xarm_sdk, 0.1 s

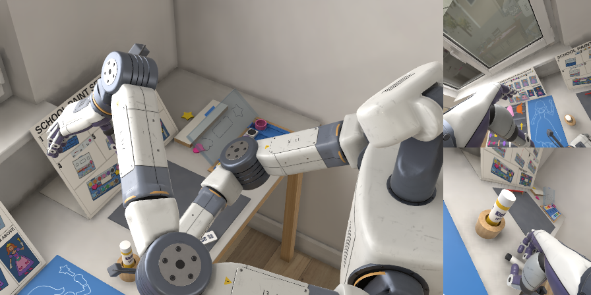R 536 -70 13, 0 0 -100, 12 -99 0, 14, tips 18 26 106, 17 67 107, 6 44 74, -10 40 66, -22 39 60. L 625 -10 518, 0 0 -100, -100 0 0, 96, tips 15 12 123, 21 -106 124, 4 -106 125, -13 -107 122, -28 -104 102. Base. Camera 204 746 1310, 16 -70 -69, -98 -21 -1
right.set_servo_cartesian([536.2, -69.7, 13.5, 180.0, -0.1, 6.8])
right.set_gripper_position(125)
right.move_thumb(17.7, 26.3, 106.3)
right.move_index(17.5, 67.2, 107.5)
right.move_middle(6.0, 43.6, 74.1)
right.move_ring(-9.7, 40.2, 66.1)
right.move_little(-21.5, 39.1, 59.8)
left.set_servo_cartesian([625.0, -9.8, 518.2, 180.0, 0.0, -89.9])
left.set_gripper_position(850)
left.move_thumb(15.1, 12.0, 123.1)
left.move_index(21.1, -105.7, 124.2)
left.move_middle(4.0, -106.2, 125.3)
left.move_ring(-12.5, -106.9, 121.5)
left.move_little(-28.1, -104.4, 102.2)
base.move(0.0, 0.0, 0.0)

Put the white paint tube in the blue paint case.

right.set_servo_cartesian([537.2, -69.7, 4.5, 179.9, -0.2, 6.7])
right.set_gripper_position(126)
right.move_index(17.2, 66.4, 106.7)
right.move_middle(5.9, 44.1, 73.9)
right.move_ring(-10.0, 40.3, 66.6)
right.move_little(-21.2, 38.9, 60.2)
left.set_servo_cartesian([625.0, -10.0, 518.3, 180.0, 0.0, -89.9])
base.move(0.0, 0.1, 0.0)
